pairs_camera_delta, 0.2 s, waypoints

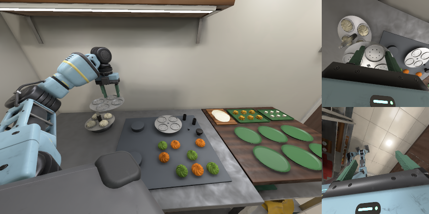R 399 268 -133, 0 85 52, 66 39 -64, 110. L -281 -68 616, 1 86 52, 99 -7 11, 60. Base. Head 49 32. Camera 1312, 0 -85 -52

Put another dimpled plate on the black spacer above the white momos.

R: position x=+0 y=+0 z=+0 | L: position x=-29 y=-9 z=+3 rotation rx=+0.0 ry=+14.9 rz=+9.2 grip=-10 | base forward=+0 left=+0 turn_left=+0.0
